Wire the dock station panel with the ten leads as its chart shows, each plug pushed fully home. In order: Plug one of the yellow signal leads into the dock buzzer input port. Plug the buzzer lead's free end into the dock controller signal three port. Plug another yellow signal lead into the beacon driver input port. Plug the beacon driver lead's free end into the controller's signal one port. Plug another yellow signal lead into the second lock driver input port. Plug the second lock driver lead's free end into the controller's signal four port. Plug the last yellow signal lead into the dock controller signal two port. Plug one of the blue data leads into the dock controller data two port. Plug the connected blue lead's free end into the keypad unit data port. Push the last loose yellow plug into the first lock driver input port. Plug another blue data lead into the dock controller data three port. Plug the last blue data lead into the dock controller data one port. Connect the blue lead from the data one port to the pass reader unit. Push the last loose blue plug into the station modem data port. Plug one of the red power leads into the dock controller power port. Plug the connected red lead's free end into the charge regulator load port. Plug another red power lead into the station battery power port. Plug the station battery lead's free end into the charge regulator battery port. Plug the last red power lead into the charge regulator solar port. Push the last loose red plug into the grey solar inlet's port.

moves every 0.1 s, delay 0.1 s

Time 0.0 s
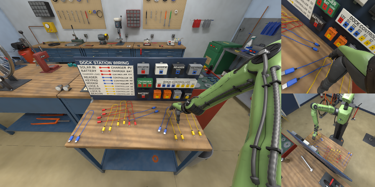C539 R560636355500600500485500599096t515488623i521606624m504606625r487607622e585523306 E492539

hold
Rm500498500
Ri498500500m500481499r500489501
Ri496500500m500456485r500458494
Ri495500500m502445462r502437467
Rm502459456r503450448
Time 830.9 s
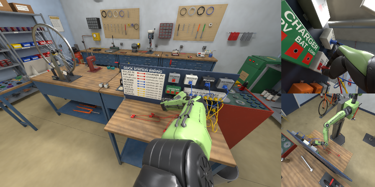C535 R597623411581541541542409507002t521534624i516557625m507546562r490544556e566580335 E440536

Rt498514495
Rt498513495
Ri502486495
Rt499513496
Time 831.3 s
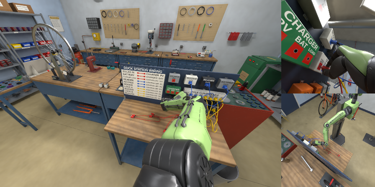C535 R597623411581541541542409507003t520534624i516558625m507546562r490544556e566580335 E440536

Ri502487495
R500499499502500501500t499512496
R500499498505501502500
R501499498506501503500
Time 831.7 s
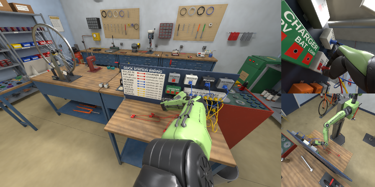C535 R597623411581541542542410506003t519534624i516557625m507546562r490544556e566580335 E440536

R501499500505501503500
hold
R500499501501500501500
R501500501500500501500
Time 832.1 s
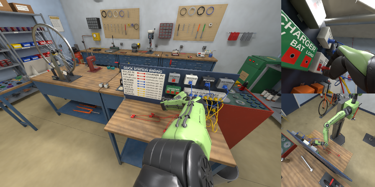C535 R598623411580541543546411500003t519533624i516557625m507546562r490544556e566581335 E440536

R501500502500500501500
R501500502500500501500
R501499502500500501500
R501500502t499515495i502486494
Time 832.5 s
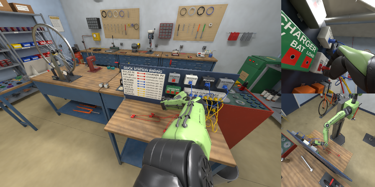C535 R598623412580542543547412499003t518533624i516557625m507546562r490544556e565581335 E440536

R500500502t500518494i503483493
Rt501521492i504480491
Rt502523491i505478490
Rt502526489i505475488
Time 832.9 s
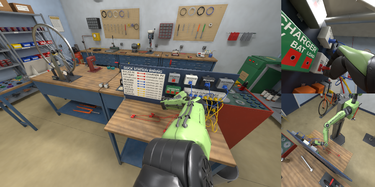C535 R598622412580542543547412499003t517534624i516557625m507546562r490544556e565582335 E440536

Rt503528488i506472486
R500500501502500502500
R500501501504501504500
R500501502505502505500
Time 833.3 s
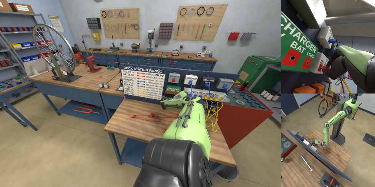C535 R598622412579542543548412498002t517534624i516557625m507546562r490544556e565582335 E440536

R500501503505503505500
R500501504505503505500
R501501505506503505500
R501501504505502504500
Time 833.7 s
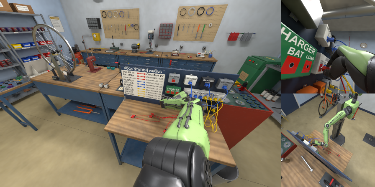C535 R598623413578545543554417489002t517534624i516557625m507546562r490544556e564584335 E440536

R501501504
hold
R501501503500500500500
R501501503
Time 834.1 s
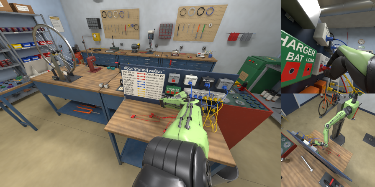C535 R598623413577546544557419485002t516535624i516557625m507546562r490544556e563585336 E440536

hold
R501501504500500501500t505532485i507469483
R501501505502501502500t505533484i507468482
R501501506503501503500
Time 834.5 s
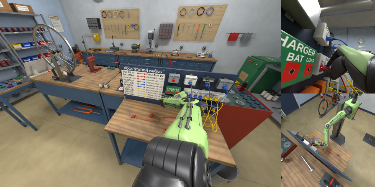C535 R598623414577547544558420484002t516535624i516557625m507546562r490544556e563585336 E440536

R501501507503502503500
R502501507503502504500
R502502508503501504500
R502502508503501504500
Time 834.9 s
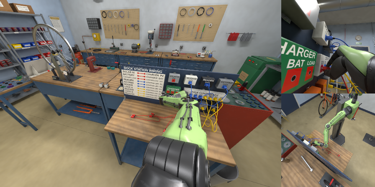C535 R598623415576548543561424478001t514535623i516557625m507546562r490544556e562586337 E440536

R502503509503501504500
R502503509502500503500
Rt506532485
R502503508500499501500
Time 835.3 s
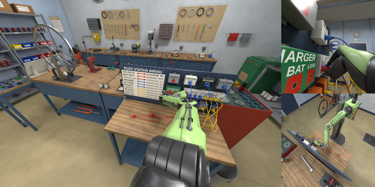C535 R598623416575550544563427474001t512536623i516558625m507546562r490544556e561587338 E440536

hold
hold
hold
hold
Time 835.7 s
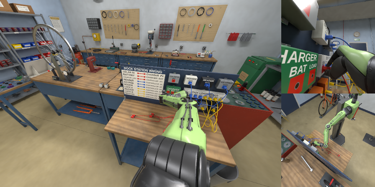C535 R598623416575550544564428474001t513536623i516558625m507546562r490544556e560587337 E440536

R501503506501500502500
R501503507502500503500
R502503508502500504500
R502504509502501504500
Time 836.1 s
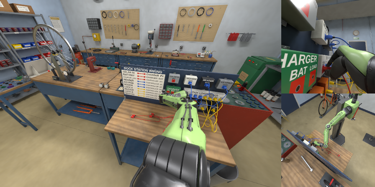C535 R598623416574551544565430471001t512536623i516558625m507546562r490544556e560587338 E440536

R502504509502501504500
R502504510501500503500
R503504509501499502500
hold
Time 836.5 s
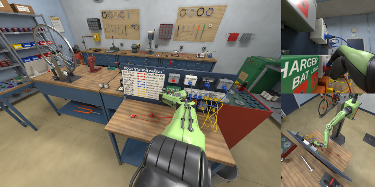C535 R598623417573553544567433468000t510537623i516558625m507546562r490544556e558588339 E440536

hold
R502505508500499501500t510535482i508463478
R502505508500499502500t511537479i509461475
R502505509500499502500t511538478i509460474
R503505509501499503500
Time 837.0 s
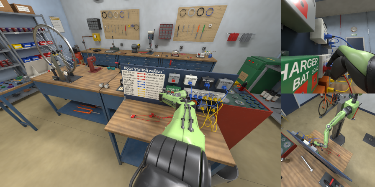C535 R598623417573553544568435467000t510537622i516558625m507546562r490544556e558588339 E440536

R503504510501500503500
R503504510t511536480
R503504509500499502500
hold
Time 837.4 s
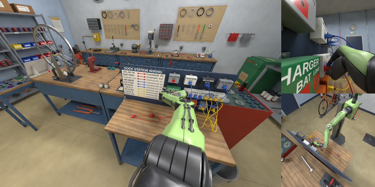C535 R598623418572554544569437465000t508539621i516560625m507546562r490544556e557588340 E440536

hold
hold
R502503505499498499500t512531484i508461478
R501502502499498497500t509523490i506470486
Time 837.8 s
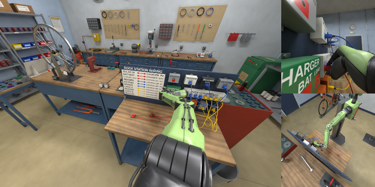C535 R598622418572554544569437464000t507540621i516560625m507546562r490544556e557588340 E440536

Rt503508497i502489497
Rt499500500i500501500
Rt499499500i500502500
Rt500497500i500503500
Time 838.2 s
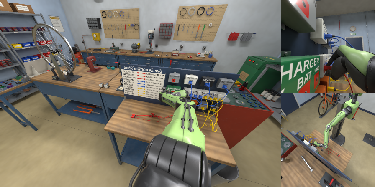C535 R598622417573552544567435465001t507538622i515563626m507546562r490544556e558587338 E440536

Rt500496500i499503500
Rt504490501i500506499m500499505r500498504
Rt506491502i500506499m500498507r500497506
Rt506493502i500502500m499499504r500497507
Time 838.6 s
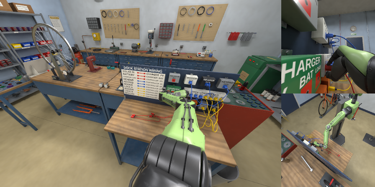C535 R598623417573552544568435465010t509531622i515568625m507545565r490542558e557587338 E440536

Rt505496502i500499501m499499507r500499506
R499500500t506496502r500500504
Rt507495502i500498500m500500505
Rt508495502r500500501
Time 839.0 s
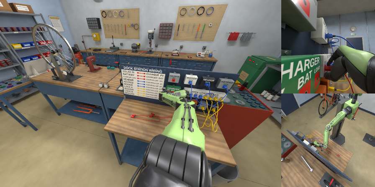C535 R598623417573552544567435465012t511529624i515569626m506543573r490540565e557587338 E440536

Rt509494502r500500501
hold
R500500501500499500500t510493501
R500501498500498497500t510493501
R499501494501497493500
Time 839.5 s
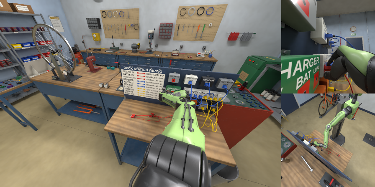C535 R598623417573552544567434466013t512528624i515568626m506544574r490540566e558588338 E440536

R498501492501496492500t509494501
R498500492500495492500
R499499491500494492500t502498500
R500499490500494493500t496502500
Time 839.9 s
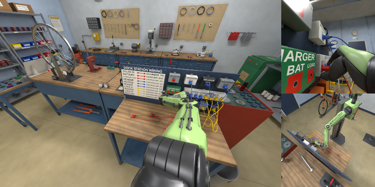C535 R597623413576544549562427470019t522522625i515568626m506544574r490540566e562586335 E440536

R499499490500494494500t494504499
R499500491500495494500t494504499
R500501495500497496500
hold
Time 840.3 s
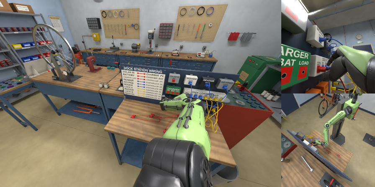C535 R597623410575536555557421475016t517525625i515568626m506544574r490540566e566584334 E440536

hold
Rt500503500i500497500
R500501500t500506499i501493498r500500499
Rt500502500i500496500r500499500
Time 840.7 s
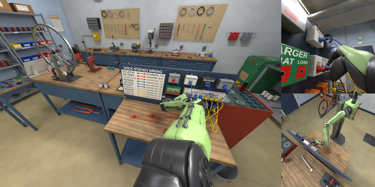C535 R597623410575535556556421475013t516527624i515566626m506544574r490540566e566583333 E440536

Rt500503500i500496500r500499500
R500499500500500501500r500500501
Rt499503500i500495500
Rt499503500i500496500
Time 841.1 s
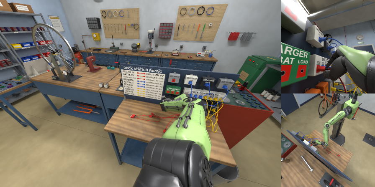C535 R597623410575536556556421475007t516531624i516561625m506544574r490540566e566584333 E440536

Rt499504500i500495500
Rt500504500i501495500
Rt500504500i500495500
Rt500504500i500499500
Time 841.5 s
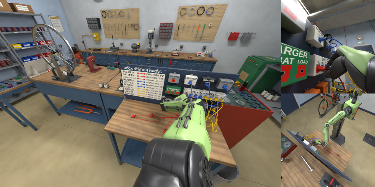C535 R597624410575536556556421475000t515534624i516556626m506544574r490540567e566584333 E440536

Rt501506498i501492497m500500499r500500499
Rt501506498m500500498r500500497
Rt501509497i502489496m500500497
Rt501510497i502489496m500500497r500500497
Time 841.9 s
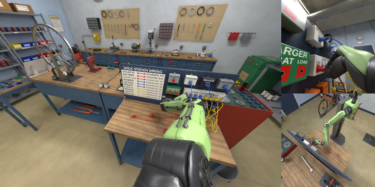C535 R597624410575536556556421475000t515536624i516554625m506544572r490540565e566584334 E440536

Rt501511497i502488496m500500497r500500497
Ri502487495m500500497r500500497
Rt502512496m500500497r500500497
Rt502514495i503485494m500500497r500500497
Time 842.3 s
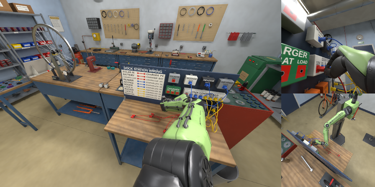C535 R597624410575536556556421475000t515537624i516554625m506544569r490540561e566584334 E440536

R500500502501501501500t502515495i503484494m500500497
R500500503503502503500t502516494i503483493m500500497r500501498
R500500504504501504500t502517494i502482492
R500501506503501504500t503518493i503480491m500501499r500501499
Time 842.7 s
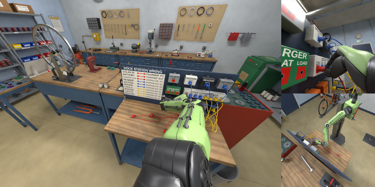C535 R597624410575537556558424472000t514538624i517554626m506544565r490541558e565584334 E440536

R500501507503501504500t503519493i501479491r500501499
R500501511503501504500t502520492i499479490m500500501r500501500
R500502511503501504500t504521491i502477489
R500502510503500504500t505522491i504476488r500500501
